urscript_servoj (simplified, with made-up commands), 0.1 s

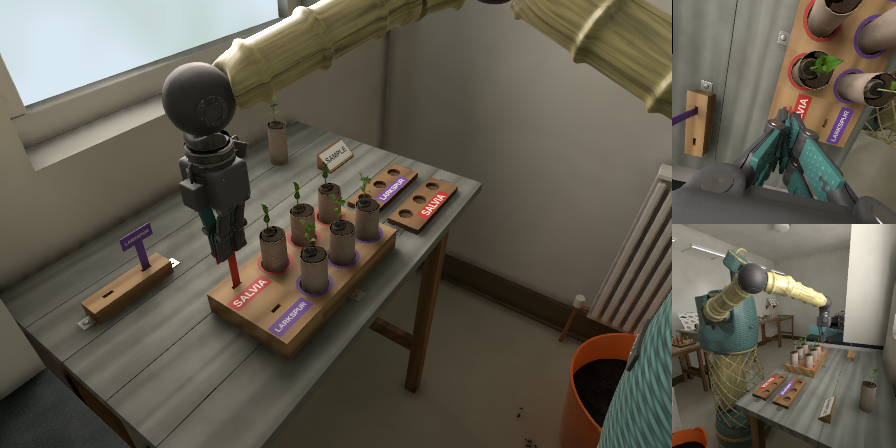R joints 110 15 70 94 109 75 -20, 724 118 985, 0 0 -100, -100 -5 0, 1. Torso joints 613. Camera 258 434 1451, 49 -61 -62, -78 -62 0
servoj([1.9240, 0.2536, 1.2291, 1.6322, 1.9062, 1.3169, -0.3450])
rq_move(253)
set_torso([0.613])

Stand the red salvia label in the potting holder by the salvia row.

servoj([1.9182, 0.2525, 1.2247, 1.6340, 1.9001, 1.3103, -0.3427])
rq_move(255)
